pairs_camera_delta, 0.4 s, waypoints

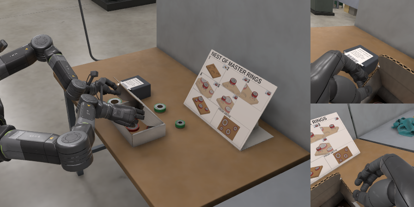R -66 46 1460, 48 18 86, 85 15 -50, 4, tips 18 37 124, 23 59 125, 6 54 125, -10 43 56, -22 41 51. L -171 -51 1667, 80 42 43, 7 65 -76, 0, tips 19 -38 124, 24 -53 126, 8 -50 123, -10 -43 56, -22 -42 51. Base. Camera 981, 0 -84 -54

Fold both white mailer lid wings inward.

R: position x=+33 y=-27 z=-38 rotation rx=-11.6 ry=-12.5 rz=-3.8 grip=+41 thumb thumb_x=-2 thumb_y=-23 thumb_z=+0 index index_x=+0 index_y=+23 index_z=+0 middle middle_x=+0 middle_y=+24 middle_z=+0 ring ring_x=+0 ring_y=-2 ring_z=+6 little little_x=+1 little_y=-2 little_z=+6 | L: position x=+1 y=+4 z=+0 rotation rx=+1.4 ry=+3.0 rz=-1.5 thumb thumb_x=-1 thumb_y=-32 thumb_z=-16 index index_x=-6 index_y=+22 index_z=-11 middle middle_x=-3 middle_y=+10 middle_z=-6 ring ring_x=+0 ring_y=+0 ring_z=+0 little little_x=+0 little_y=+0 little_z=+0 | base forward=+0 left=+0 turn_left=+0.0
